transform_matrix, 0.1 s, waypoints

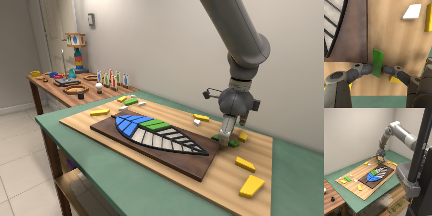R 736 118 33, 3 3 -100, 76 65 4, 24, tips 0 -25 158, 30 125 157, 0 23 160, -30 122 159. Base. Camera 356 -275 339, 31 87 -39, 95 -31 6
matrix: -0.646 0.763 0.030 0.736 0.763 0.646 0.026 0.118 0.001 0.040 -0.999 0.033; gripper: 0.024; thumb: 0.000 -0.025 0.158; index: 0.030 0.125 0.157; middle: 0.000 0.023 0.160; ring: -0.030 0.122 0.159
base: 0.000 0.000 0.000

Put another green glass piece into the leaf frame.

matrix: -0.649 0.760 0.035 0.735 0.761 0.648 0.027 0.117 -0.002 0.044 -0.999 0.026; thumb: 0.000 -0.024 0.158; index: 0.030 0.125 0.156; ring: -0.030 0.126 0.155
